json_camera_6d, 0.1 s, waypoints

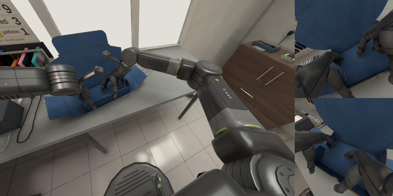R -200 -27 512, -23 95 22, -75 -32 58, 96, tips 14 -9 122, 24 106 124, 6 105 126, -10 40 66, -21 39 60. L -283 3 479, 3 61 79, 66 59 -47, 96, tips 14 29 115, 21 -106 124, 4 -106 125, -13 -105 122, -29 -105 102. Base. Head -24 40. Camera 446, 9 -61 -79
{"right": {"position": [-0.200, -0.027, 0.512], "rotation": [-0.617, 0.033, -0.786, -0.753, -0.315, 0.578], "gripper": 0.096, "thumb": [0.014, -0.009, 0.122], "index": [0.024, 0.106, 0.124], "middle": [0.006, 0.105, 0.126], "ring": [-0.010, 0.040, 0.066], "little": [-0.021, 0.039, 0.060]}, "left": {"position": [-0.283, 0.003, 0.479], "rotation": [0.754, -0.531, 0.387, 0.657, 0.586, -0.474], "gripper": 0.096, "thumb": [0.014, 0.029, 0.115], "index": [0.021, -0.106, 0.124], "middle": [0.004, -0.106, 0.125], "ring": [-0.013, -0.105, 0.122], "little": [-0.029, -0.105, 0.102]}, "base": [0.000, 0.000, 0.000], "head": [-0.420, 0.699]}

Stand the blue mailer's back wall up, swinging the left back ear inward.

{"right": {"position": [-0.201, -0.019, 0.517], "rotation": [-0.625, 0.029, -0.780, -0.754, -0.280, 0.594], "gripper": 0.096, "thumb": [0.014, -0.009, 0.123], "index": [0.024, 0.106, 0.124], "middle": [0.003, 0.119, 0.123], "ring": [-0.010, 0.041, 0.066], "little": [-0.021, 0.039, 0.058]}, "left": {"position": [-0.286, 0.007, 0.487], "rotation": [0.755, -0.530, 0.386, 0.655, 0.623, -0.428], "gripper": 0.096, "thumb": [0.009, 0.028, 0.115], "index": [0.021, -0.106, 0.124], "middle": [0.001, -0.105, 0.126], "ring": [-0.010, -0.109, 0.121], "little": [-0.028, -0.105, 0.102]}, "base": [0.000, 0.000, 0.000], "head": [-0.416, 0.699]}
